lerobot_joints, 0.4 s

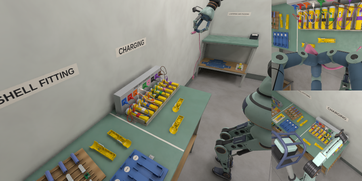R joints 2 -3 87 31 72 113, 466 106 496, 29 47 -83, -42 -71 -56, 0, tips 0 -6 131, 8 4 133, -8 4 133. Torso joints 268. Base. Camera 191 1129 679, 52 -67 -53, -80 -59 -4
{"j1.pos": 2.0, "j2.pos": -2.8, "j3.pos": 87.1, "j4.pos": 30.9, "j5.pos": 71.7, "j6.pos": 113.2, "grip.pos": 0, "thumb_x.pos": 0.0, "thumb_y.pos": -6.0, "thumb_z.pos": 131.3, "index_x.pos": 8.0, "index_y.pos": 3.6, "index_z.pos": 133.1, "middle_x.pos": -8.1, "middle_y.pos": 3.7, "middle_z.pos": 133.0, "t1.pos": 268.0, "forward.pos": 0.0, "left.pos": 0.0, "turn_left.pos": 0.0}

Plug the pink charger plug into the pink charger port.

{"j1.pos": 1.9, "j2.pos": -2.7, "j3.pos": 87.0, "j4.pos": 30.9, "j5.pos": 71.7, "j6.pos": 113.3, "grip.pos": 0, "thumb_x.pos": 0.0, "thumb_y.pos": 1.9, "thumb_z.pos": 125.1, "index_x.pos": -6.9, "index_y.pos": -4.3, "index_z.pos": 121.1, "middle_x.pos": 5.8, "middle_y.pos": -3.1, "middle_z.pos": 121.7, "t1.pos": 268.0, "forward.pos": -0.9, "left.pos": -23.6, "turn_left.pos": 0.0}
